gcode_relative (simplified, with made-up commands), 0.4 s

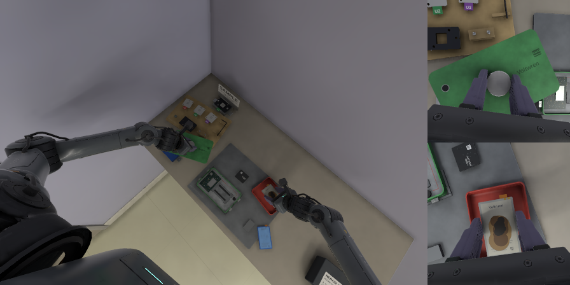R 445 -122 67, 15 39 -91, 94 -33 1, 54. L 409 304 123, 39 -12 -91, -30 -95 -1, 37. Base. Camera 206 32 984, 30 21 -93, 57 -82 0

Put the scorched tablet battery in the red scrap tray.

T1 G91 G1 X0.1 Y-0.3 Z-12.1 A0.0 B0.0 C0.0 S42.1
T2 G91 G1 X0.0 Y0.0 Z0.0 A0.0 B0.0 C0.0 S26.8
